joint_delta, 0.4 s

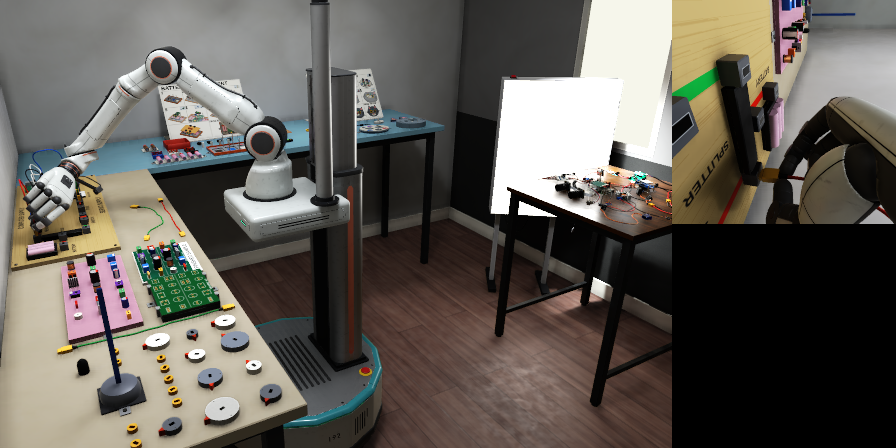R joints 31 46 90 -80 -79 9, 749 -134 909, 80 14 -59, -11 99 9, 0, tips 25 54 154, 26 79 156, 9 63 90, -15 60 80, -31 60 73. Torso joints 529. Base. Camera 606 1560 1516, -41 -82 -39, -89 45 -2

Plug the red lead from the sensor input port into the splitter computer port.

R501510496500499494500t502516492i503483491m500499501r500500500l501500501 B500500500
